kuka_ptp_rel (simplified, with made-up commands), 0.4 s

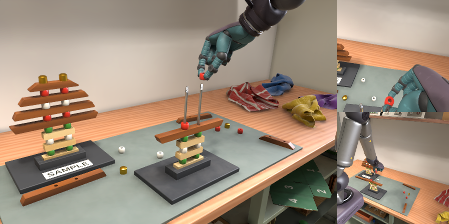R joints 43 23 44 134 5 -13 11, 472 49 264, 12 40 -91, 96 -28 0, 5, tips 16 32 124, 16 59 125, 7 44 63, -10 42 56, -22 41 51. Torso joints 851. Base. Camera 29 537 394, 71 -62 -33, -64 -77 4

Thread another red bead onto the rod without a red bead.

PTP_REL {A1 -0.17, A2 -0.21, A3 0.01, A4 0.17, A5 0.21, A6 -0.06, A7 0.04}
GRIP(0.0)
